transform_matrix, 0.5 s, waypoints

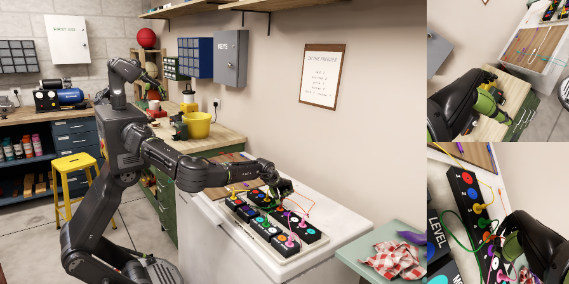R 515 -507 74, 19 -31 -93, 85 52 0, 0, tips 17 34 106, 19 53 107, 6 43 74, -10 40 66, -21 39 59. L 300 399 367, -1 0 -100, -87 49 1, 96, tips 15 12 123, 21 -106 124, 4 -106 125, -13 -107 122, -28 -104 102. Base. Camera -200 -1198 686, 46 82 -34, 87 -49 0
right matrix: -0.487 0.852 0.190 0.515 0.793 0.523 -0.311 -0.507 -0.365 -0.001 -0.931 0.074; gripper: 0.000; thumb: 0.017 0.034 0.106; index: 0.019 0.053 0.107; middle: 0.006 0.043 0.074; ring: -0.010 0.040 0.066; little: -0.021 0.039 0.059
left matrix: -0.494 -0.870 -0.010 0.300 -0.870 0.494 0.002 0.399 0.003 0.009 -1.000 0.367; gripper: 0.096; thumb: 0.015 0.012 0.123; index: 0.021 -0.106 0.124; middle: 0.004 -0.106 0.125; ring: -0.013 -0.107 0.122; little: -0.028 -0.104 0.102
base: 0.000 0.000 0.000

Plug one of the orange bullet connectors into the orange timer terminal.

right matrix: -0.490 0.853 0.182 0.512 0.795 0.522 -0.308 -0.507 -0.358 -0.006 -0.934 0.048; thumb: 0.017 0.038 0.104; index: 0.019 0.051 0.106; middle: 0.006 0.043 0.071; ring: -0.010 0.041 0.063; little: -0.021 0.039 0.057
left matrix: -0.494 -0.870 -0.009 0.297 -0.870 0.494 0.001 0.401 0.003 0.008 -1.000 0.367
